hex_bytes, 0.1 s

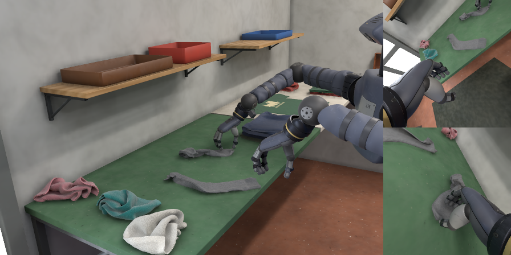R 127 612 1518, -1 100 0, -99 -1 -17, 43, tips 15 18 124, 21 76 125, 4 75 125, -13 76 122, -28 79 110. L 211 454 927, 0 100 0, 77 0 -64, 52, tips 15 -13 124, 21 -80 125, 4 -80 125, -13 -81 122, -27 -83 109. Base. Camera 647, -2 32 95, 100 5 0

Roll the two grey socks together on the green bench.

7F68128238008008008CF80080080080080080080080080080080080080080080080080080080080080075B800800800800800800800800800800800800800800800800800800
